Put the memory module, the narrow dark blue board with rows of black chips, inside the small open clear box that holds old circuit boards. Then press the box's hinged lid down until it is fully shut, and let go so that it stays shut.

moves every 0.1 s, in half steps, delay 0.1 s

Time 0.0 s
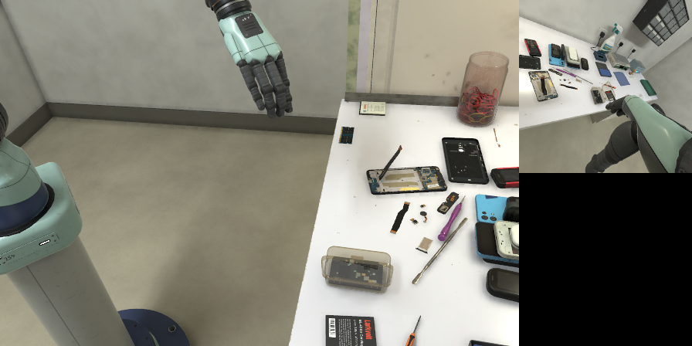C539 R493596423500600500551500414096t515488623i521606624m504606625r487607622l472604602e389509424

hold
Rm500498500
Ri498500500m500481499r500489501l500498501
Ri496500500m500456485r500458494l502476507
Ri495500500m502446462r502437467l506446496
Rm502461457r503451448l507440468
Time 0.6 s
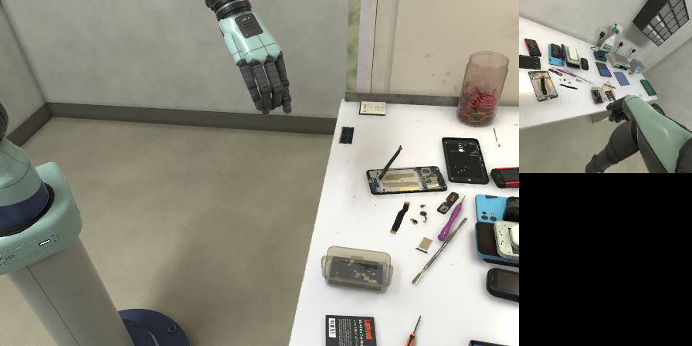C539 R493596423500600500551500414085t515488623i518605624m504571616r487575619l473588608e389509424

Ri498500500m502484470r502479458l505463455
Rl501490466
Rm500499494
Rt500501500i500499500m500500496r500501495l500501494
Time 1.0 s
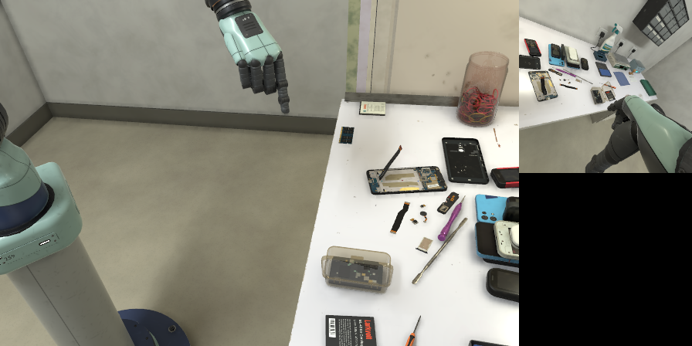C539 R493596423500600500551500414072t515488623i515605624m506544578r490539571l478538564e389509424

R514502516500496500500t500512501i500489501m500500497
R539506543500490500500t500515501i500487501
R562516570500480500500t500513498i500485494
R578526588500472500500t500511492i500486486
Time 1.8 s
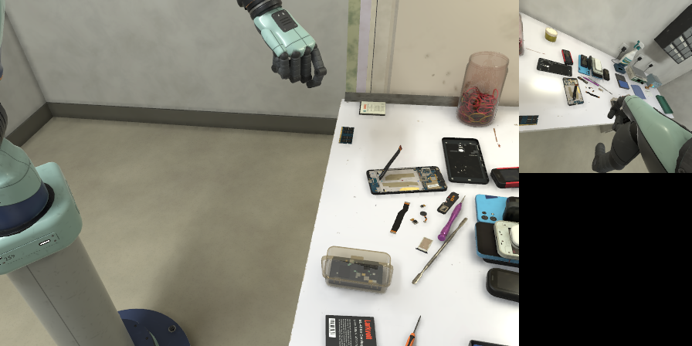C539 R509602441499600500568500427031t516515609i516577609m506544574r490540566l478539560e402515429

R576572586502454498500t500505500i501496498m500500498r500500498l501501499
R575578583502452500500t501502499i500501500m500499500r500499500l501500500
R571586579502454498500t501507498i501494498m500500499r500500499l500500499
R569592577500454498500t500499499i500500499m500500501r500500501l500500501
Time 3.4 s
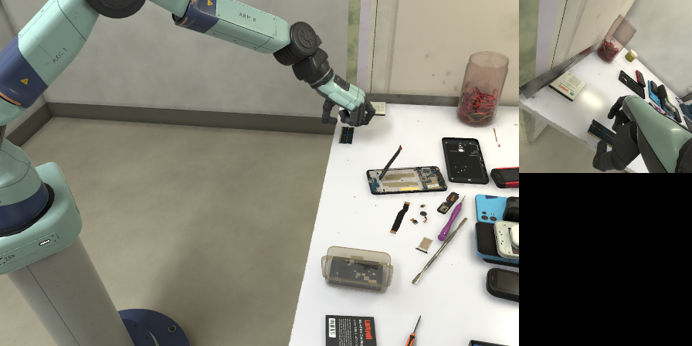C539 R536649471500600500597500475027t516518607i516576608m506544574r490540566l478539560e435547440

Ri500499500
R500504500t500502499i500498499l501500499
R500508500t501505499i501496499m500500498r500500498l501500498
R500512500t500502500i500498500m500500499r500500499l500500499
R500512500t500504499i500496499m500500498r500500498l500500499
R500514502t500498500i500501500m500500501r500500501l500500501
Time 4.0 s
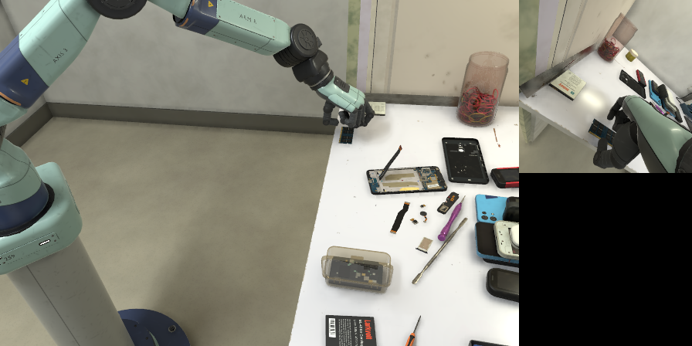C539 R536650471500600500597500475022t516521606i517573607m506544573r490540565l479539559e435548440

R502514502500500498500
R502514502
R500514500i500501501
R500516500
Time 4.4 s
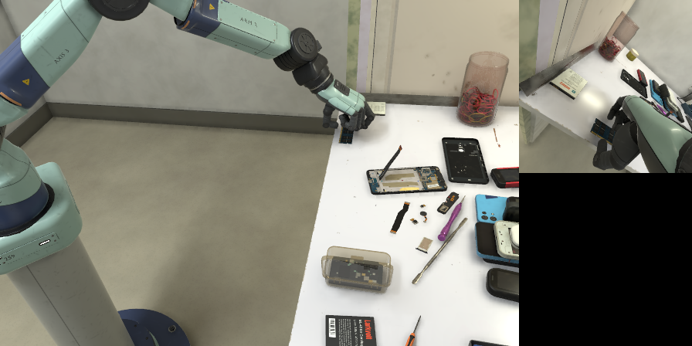C539 R537652471500600500597500475024t516520606i517574607m506544574r490540566l479539560e435549441

R500516500
R500518500
R500516500
R500516500
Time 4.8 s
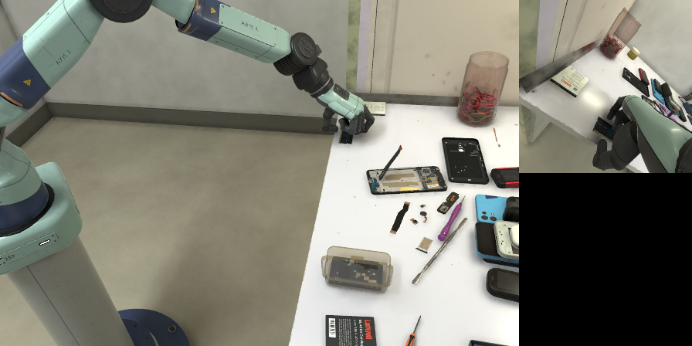C539 R536655471500600500597500475024t516520606i517574608m506544574r490540566l479539560e436550442

R498518500
R498498500
R498498500
hold
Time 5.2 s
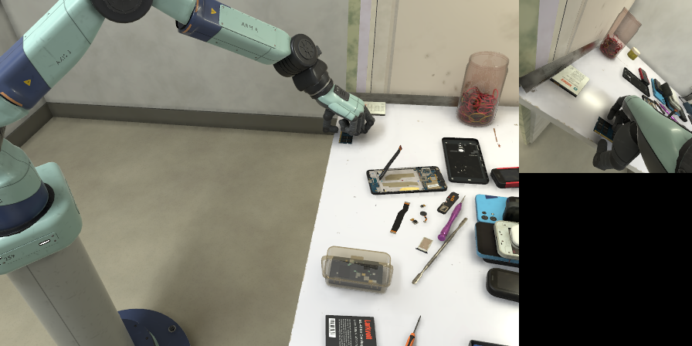C539 R537655471501600500597499475024t516520606i517574607m506544574r490540566l479539560e436550442

R500500500
Ri499500501
hold
Rt500504500i500495500
hold
Ri501495500
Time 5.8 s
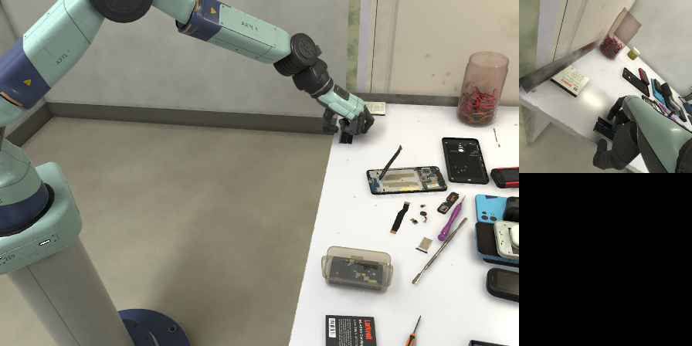C539 R537655471501600500597499475021t516521606i517572608m506544574r490540566l479539560e436550442

Rt501503500i501495500
Ri501495500
Rt500502500i500495500
Rt500503500i500498500
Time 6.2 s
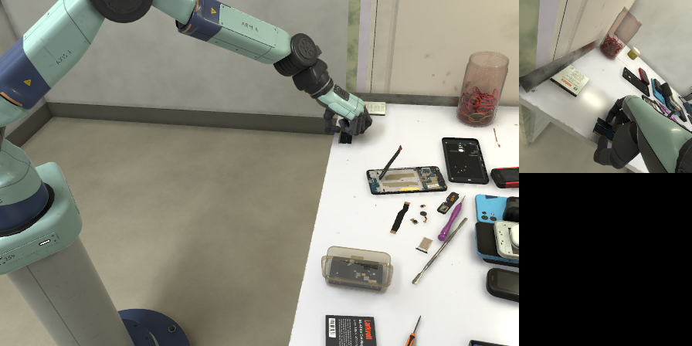C539 R536655471501600500597499475015t517525606i518566608m506544574r490540566l479539560e436550442

Rt500501499i500498499
Rt500503499i500496498m500500497r500500498l500501498
R500502500t500504498i501495497r500500497l501500497
Rm500500497r500500497l501501497
Rt500505498i501493497m500500497r500500497l501501498
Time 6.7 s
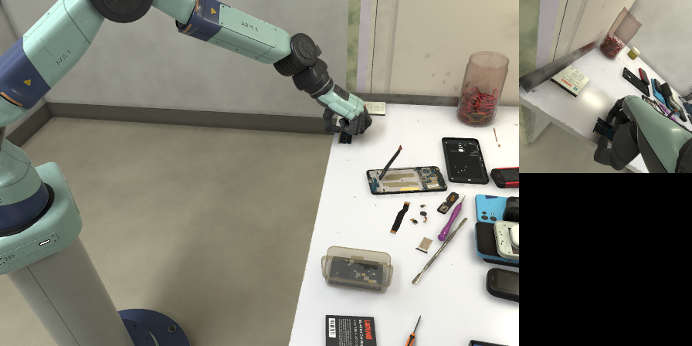C539 R536655471501600500597499475014t517526607i517566608m506544572r490540564l479539558e436550442

R500502500m500500497r500500497l501500498
Rm500500497r500500497l500500498
hold
Ri501493498m500500497r500501497l500500498
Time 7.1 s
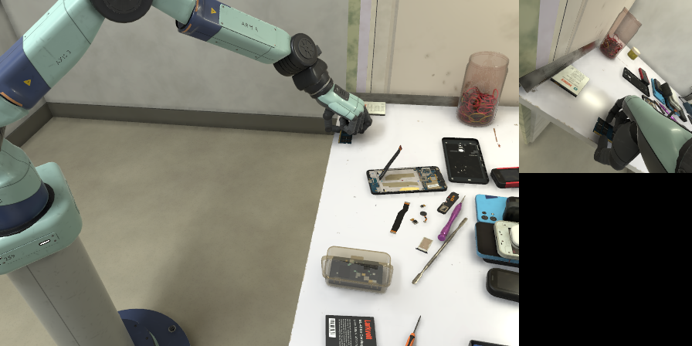C539 R536655471501600500597500475014t517526607i517566608m506544568r490540560l479540555e436550442

hold
Rm500500497r500501498l500501498
hold
Rm500501498r499501498
hold
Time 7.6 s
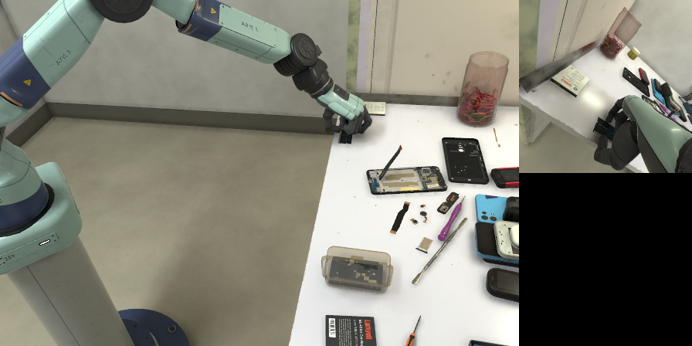C539 R536655471501600500597499475014t517526607i517566608m506544564r490541557l478541552e436550442

R500496500r500501499l500501499
R500490500
R498478498
R499462492
R499448478
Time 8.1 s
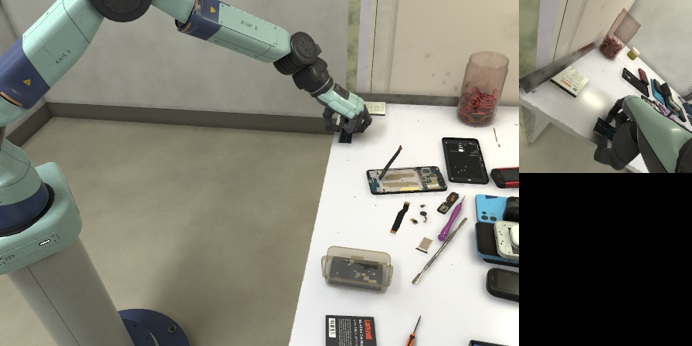C539 R536654471501600500597499475015t517526607i517566608m506545563r490542556l478542551e435550442

R497440459
R495438437500504500500
R492438412502512496500
R490444398505522495500
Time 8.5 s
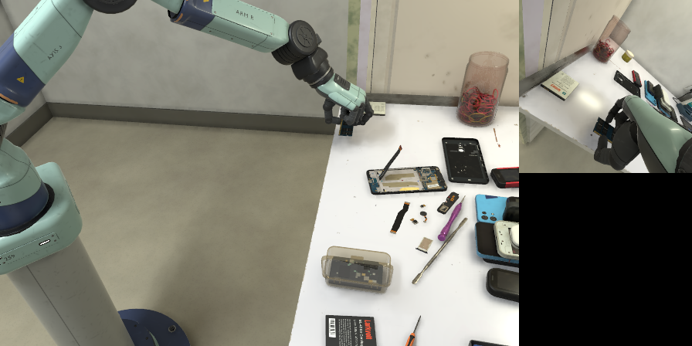C539 R536645466501600500597499475015t517526607i517566608m506545563r490542556l478542551e433544438

R491450392507534489500
R490460396508542487500
R489468402508546485500
R489474408506548485500
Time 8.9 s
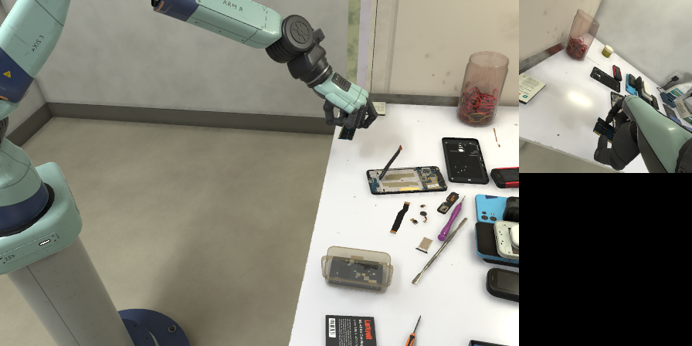C539 R535637450506600503592496460015t517526607i517566608m506545563r490542556l478542551e427536434

R490478416506548483500
R491480420504548482500
R491484422504548482500
R491486426502548482500
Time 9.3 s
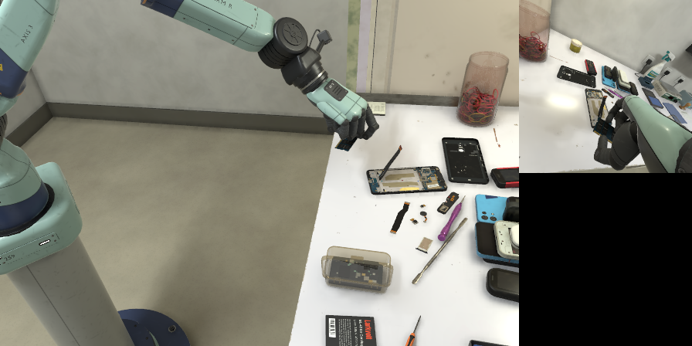C539 R533633436516599504578490438015t517526607i517566608m506545563r490542556l478542551e423532437

R490488428502548482500
R492488431500548482500
R492490433498548482500e501512526
R492492433496548481500
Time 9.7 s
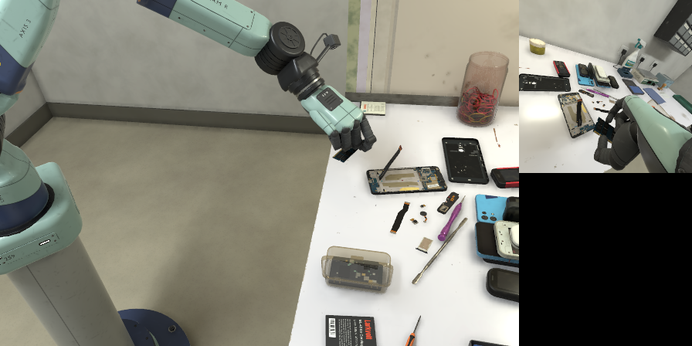C539 R532631424526597500558485420015t517526607i517566608m506545563r490542556l478542551e422532441

R492492433496548483500
R492492433496550483500
R494492435496550483500
R492496433494548483500
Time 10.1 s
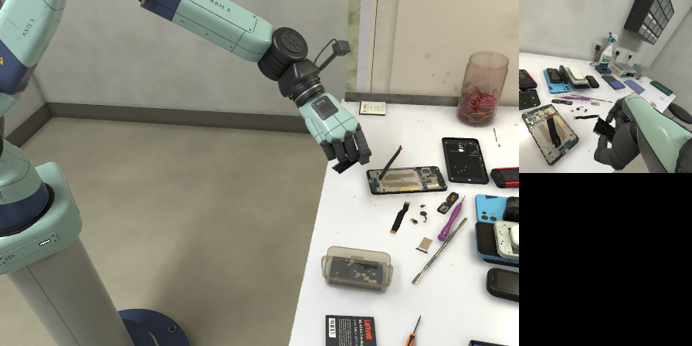C539 R531629413534594491533479408015t517526607i517566608m506545563r490542556l478542551e423535445

R492496431492548483500
R492496429492548485500
R494498429492550485500
R493498423492550485500
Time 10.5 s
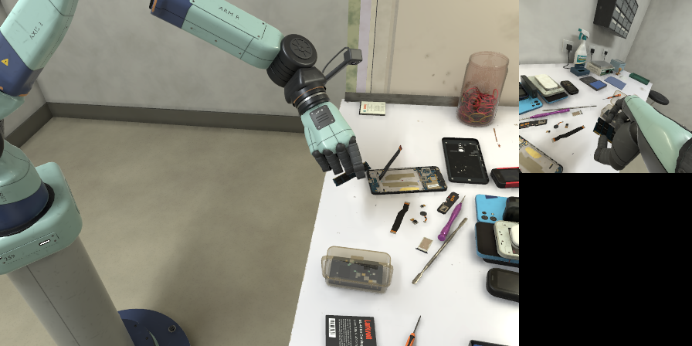C539 R530629402538590478506474404015t517526607i517566608m506545563r490542556l478542551e426540448

R494502419489548487500
R492504410489548487500
R493508405487546488500
R491514402489540489500
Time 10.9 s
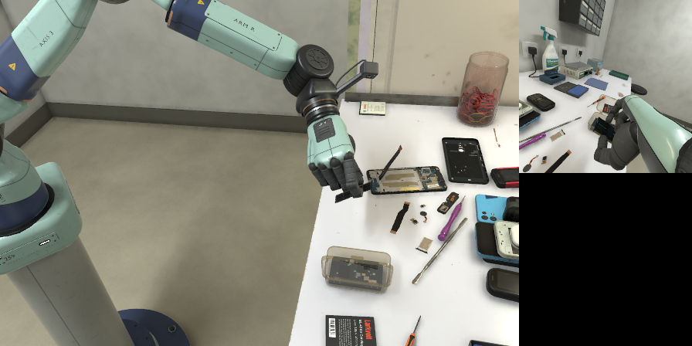C539 R529628389537586464478470407015t517526607i517566608m506545563r490542556l478542551e432547447

R491524406493528493500
R492526429496516496500
R495520455t499504498i502492497r499501499
hold
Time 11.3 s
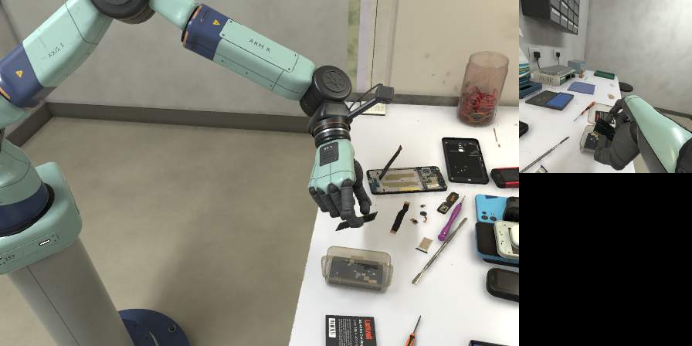C539 R528631374534582454461468414015t517526607i517566608m506545563r490542556l478542551e438554443

hold
hold
hold
R500516496
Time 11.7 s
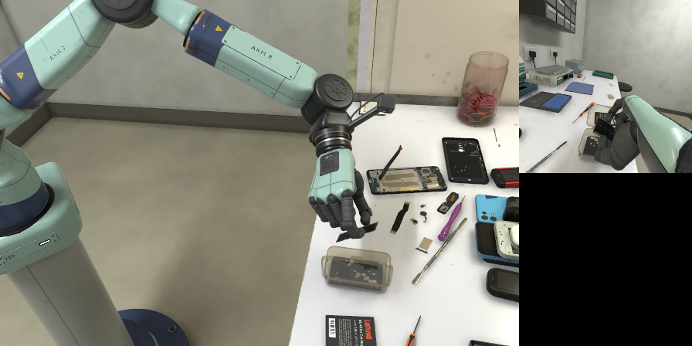C539 R528633371533582453460467415015t517526607i518566608m506545563r489543556l478542551e439555442

R499532494502500500500
R499542490504500498500
R499542490
R497538490
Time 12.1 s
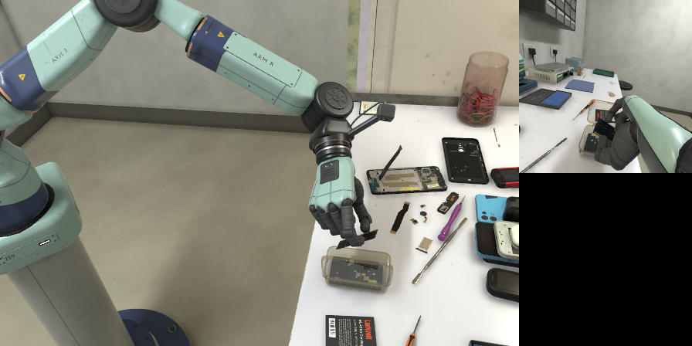C539 R528637371534582454460469414015t517526607i518566608m506545563r489543556l478542551e440557442

R497534490502500500500
R497528492
R499524492
R499522494
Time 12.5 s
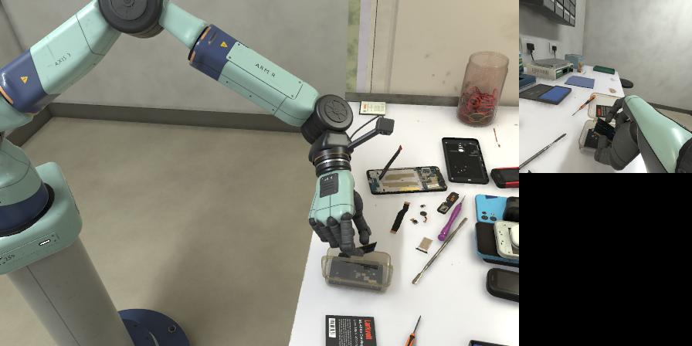C539 R527642369534583455459469414015t517526607i518566608m506545563r489543556l478542551e441559441

R498518496
R500512498
R500506498
hold
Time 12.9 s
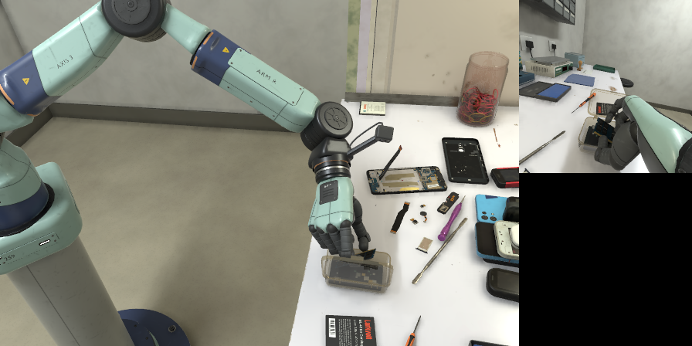C539 R527645368534583455459469414015t517526607i518566608m506545563r489543556l478542551e442561441

hold
hold
Rt500502499i500496499
Rt500499500i500499500
Rt500498500i500502500
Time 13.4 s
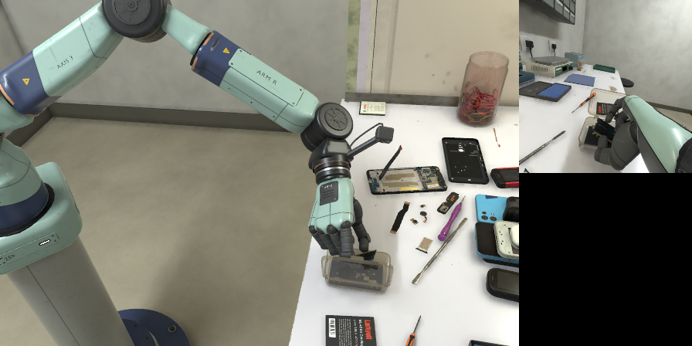C539 R527645368534583455459469414015t517526607i518566609m506545563r489543556l478542551e442561441

Rt500496500i500504500
Rt500498500i500505500m500500502r500499501l500499501
Ri499503499m500499506r500499502l500500503
R500488502i499501499m500500506r500500505l500499504
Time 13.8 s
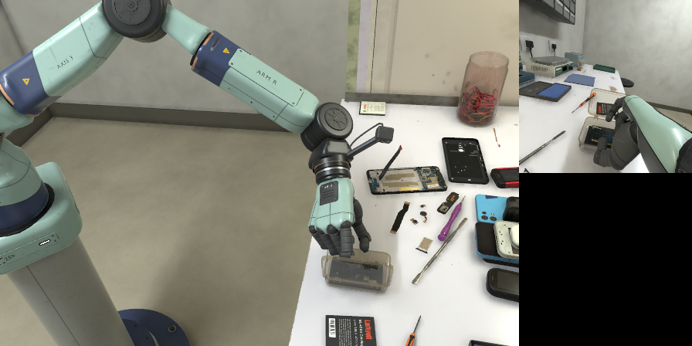C539 R527645368534583455459469414020t517523607i518570609m506545563r490543556l478542551e442561441

R501468506m500500506r500499504l501498506
R499444506504496502500m500500505r500498506
R496424500509492505500t500501500m500499504r500499505l501500502
R490414485517486510500r500500504l500500502
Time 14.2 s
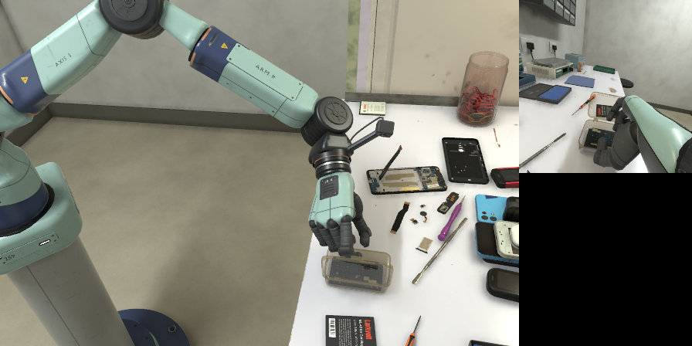C539 R527641369534583455460470414020t517523607i517571608m506544571r490541562l478540557e441559441

R486410468524480515500m500500501r500500502
R480418451530476520500m500500501
R475430437532474522500l501499501
R471452422534474522500
